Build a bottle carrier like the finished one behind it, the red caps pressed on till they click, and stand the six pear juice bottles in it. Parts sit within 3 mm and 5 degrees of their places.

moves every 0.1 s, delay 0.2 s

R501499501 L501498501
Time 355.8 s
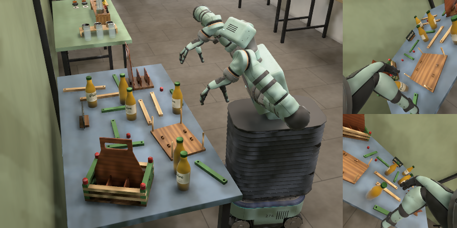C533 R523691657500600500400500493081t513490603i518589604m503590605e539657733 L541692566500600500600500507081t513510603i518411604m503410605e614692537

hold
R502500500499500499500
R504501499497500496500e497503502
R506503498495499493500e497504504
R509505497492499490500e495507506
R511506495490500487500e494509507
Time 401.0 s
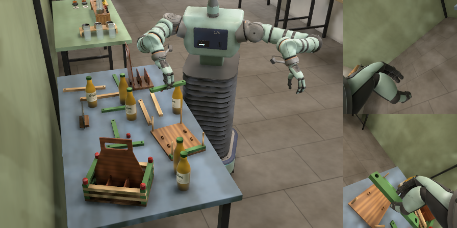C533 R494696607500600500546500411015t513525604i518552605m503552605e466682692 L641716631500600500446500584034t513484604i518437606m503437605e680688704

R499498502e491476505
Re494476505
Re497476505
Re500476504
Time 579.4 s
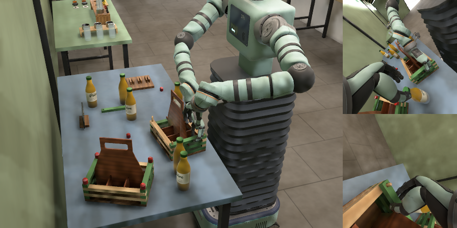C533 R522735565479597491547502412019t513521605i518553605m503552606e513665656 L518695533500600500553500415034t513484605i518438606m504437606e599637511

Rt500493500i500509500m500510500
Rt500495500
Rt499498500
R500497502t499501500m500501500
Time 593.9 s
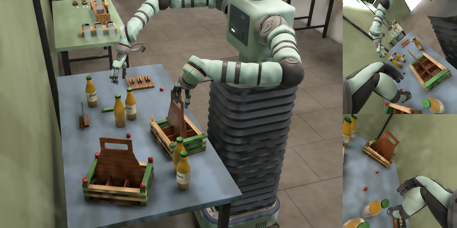C533 R442692621498600500451499413044t513512604i517568605m503567605e488631702 L507676541500600500553500415034t513484605i518438606m504437606e590633511

R530466532500500498500 L481481518
R529469531 L484485515
R527472529 L487488512
R524476525 L493493507
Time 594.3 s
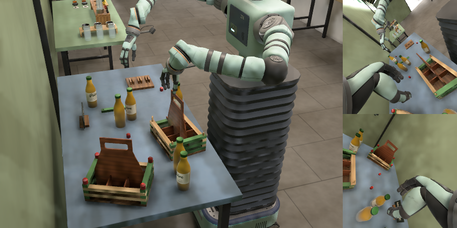C533 R455676636499600500451499413044t513512604i517568605m503567605e493615723 L496667550501600500553500415034t513484605i518438606m504437606e576632514

R521479522
R518484518500500498500
R514488515 L501499500
R508493509
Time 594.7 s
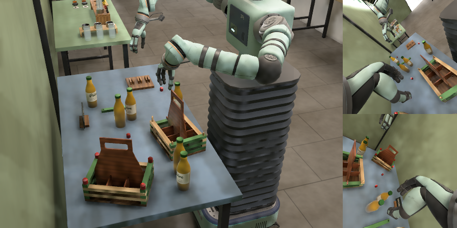C533 R463667645499600500451499413044t513512604i517568605m503567605e498610732 L494665552500600500553500415034t513484605i518438606m504437606e574632514

hold
hold
hold
hold
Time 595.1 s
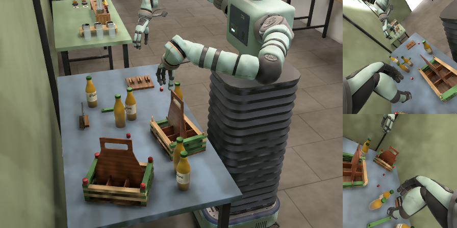C533 R465665648500600500451500413044t513512604i517568605m503567605e500608737 L494665552500600500553500415034t513484605i518438606m504437606e573632514

hold
hold
L502498501
R501498500
hold
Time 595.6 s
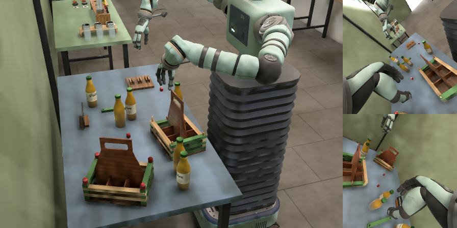C533 R465666648500600500451500413044t513512604i517568605m503567605e500608736 L494665552500600500553500415034t513484605i518438606m504437606e574632514

L501499500
hold
hold
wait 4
R501500501 L501500501
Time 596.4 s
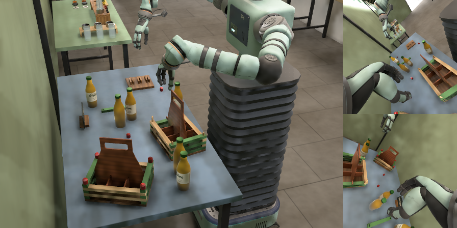C533 R465665647500600500451500413044t513512604i517568605m503567605e500608736 L494665552500600500553500415034t513484605i518438606m504437606e574632514

R501504501e498510500 L501504501e498508500
R501510500e497519501 L501510501e498515500
R501516500e496526501 L501515501e497521499
R500519500e496528501 L500518500e497524499
R500524501e496531501 L500524500e497526499
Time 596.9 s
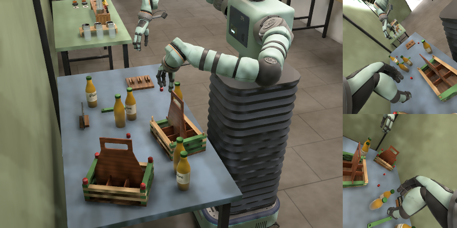C533 R465668647501600500451500413044t513512604i517568605m503567605e500612737 L494668552500600500553500415034t513484605i518438606m504437606e574635514

R501523501e496529501 L501524501e498525499
R501519501e496525501 L501519501e498521499
R501513501500500500500e497519500 L501513501500500500500e497516499
R502514501e497519500 L502513500e497517498
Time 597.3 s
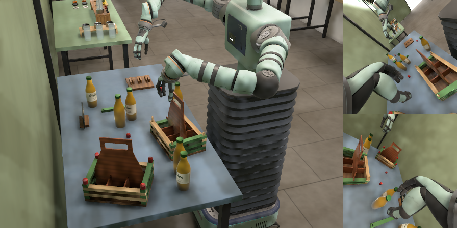C533 R465679647501600500451500413044t513512604i517568605m503567605e498625737 L493679551500600500553500415034t513484605i518438606m504437606e573646514

R502519500e496524500 L502519500e497522498
R500519500e495525500 L500519501e497522498
R500517501e496523500 L500517501e497519498
R501517501e496522501 L501516500e497519498
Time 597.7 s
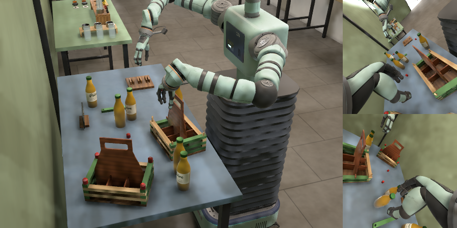C533 R465688647501600500451501413044t513512604i517568605m503567605e496637738 L494688551500600500553500415034t513484605i518438606m504437606e573657512

R502517501e495522500 L502516500500500499500e497520498
R501517501e495523500 L502518501e497520498
R501515500e495521500 L501516501e497518497
R501518500500500499500e495523500 L500517500e497520497
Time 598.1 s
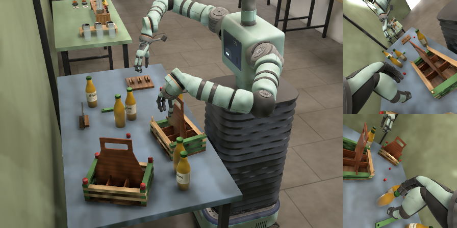C533 R465695647501600500451501413044t513512604i517568605m503567605e495644739 L493695551501600500553500415034t513484605i518438606m504437606e572663511

R501519501e494525500 L501518501e497522497
R501518501500500500500e495525501 L501518501e498522497
R501517501e495523501 L501517501e498520497
R501517501e495522500 L502517501e498519497
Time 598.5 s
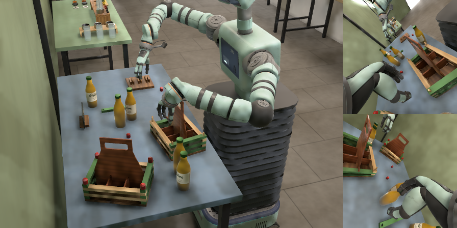C533 R465705647502600500451501413044t513512604i517568605m503567605e493657739 L493705551501600500553499415034t513484605i518438606m504437606e572674510

R502516500e494523500 L502516501e498519497
R502514500e494523501 L501515500500500501500e498518497
R501512501e495522501 L501511500e498517496
R501507501500500501500e496518501 L502506501e497514497
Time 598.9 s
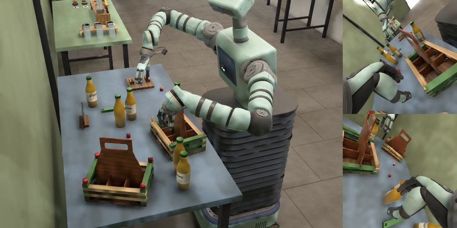C533 R465712647501600500451501413044t513512604i517568605m503567605e491664740 L494712552501600500553499415034t513484605i518438606m504437606e571680509

R502501501e497512500 L502501501
R502497501e499503500
hold
hold
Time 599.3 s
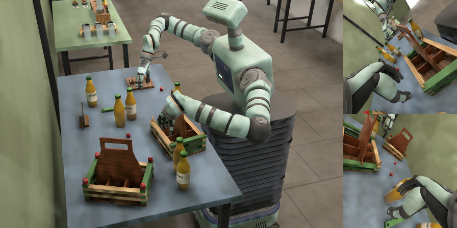C533 R465715647500600500451500413044t513512604i517568605m503567605e490671741 L493715551500600500553500415034t513484605i518438606m504437606e572684507

hold
R496491500500497500500
R491482501500493500500
R479479503500490500500 L501499501
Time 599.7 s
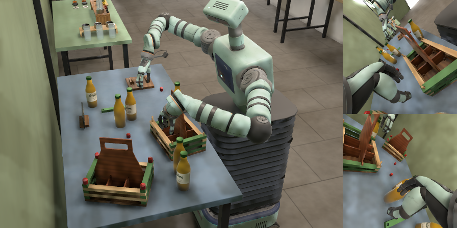C533 R466715647500600500451500413044t513512604i517568605m503567605e490671741 L494715552500600500553500415034t513484605i518438606m504437606e571684507

R465480504500487500500
R453486505499485500500
R448495505499483500500
R448507505500483501500
